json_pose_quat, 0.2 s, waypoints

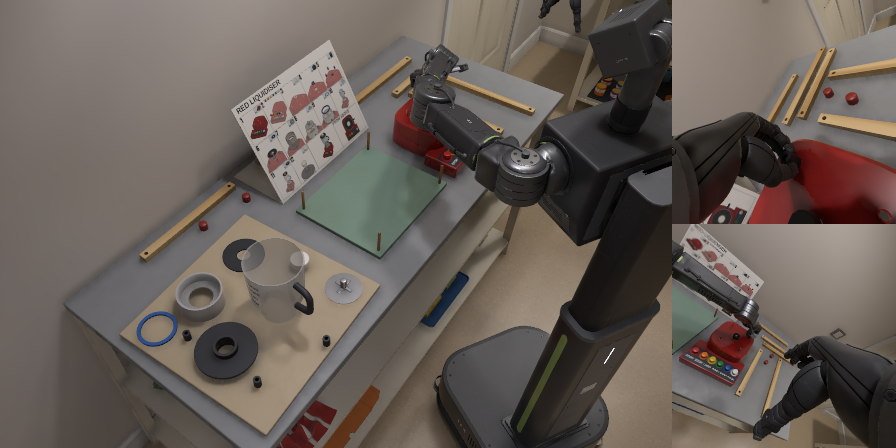R 449 -155 1286, 0 0 -100, 94 35 0, 81, tips 13 -10 103, 18 89 104, 3 90 105, -11 90 102, -24 88 86. L 707 47 962, 0 0 -100, -100 4 0, 11, tips 13 -27 104, 20 -51 105, 6 -52 105, -8 -36 47, -19 -35 43. Base. Camera -583 884 2051, 62 -26 -74, -40 -92 -1
{"right": {"position": [0.449, -0.155, 1.286], "rotation": [0.000, -0.571, -0.821, -0.001], "gripper": 0.081, "thumb": [0.013, -0.010, 0.103], "index": [0.018, 0.089, 0.104], "middle": [0.003, 0.090, 0.105], "ring": [-0.011, 0.090, 0.102], "little": [-0.024, 0.088, 0.086]}, "left": {"position": [0.707, 0.047, 0.962], "rotation": [0.001, 0.691, -0.723, -0.001], "gripper": 0.011, "thumb": [0.013, -0.027, 0.104], "index": [0.020, -0.051, 0.105], "middle": [0.006, -0.052, 0.105], "ring": [-0.008, -0.036, 0.047], "little": [-0.019, -0.035, 0.043]}, "base": [0.000, 0.000, 0.000]}

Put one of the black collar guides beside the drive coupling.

{"right": {"rotation": [0.002, -0.572, -0.820, -0.002]}, "left": {"position": [0.707, 0.047, 0.961], "rotation": [0.001, 0.691, -0.723, 0.000], "gripper": 0.014, "thumb": [0.013, -0.026, 0.104], "index": [0.020, -0.053, 0.105], "middle": [0.006, -0.054, 0.105], "ring": [-0.008, -0.035, 0.048], "little": [-0.018, -0.035, 0.043]}, "base": [0.000, 0.000, -0.001]}
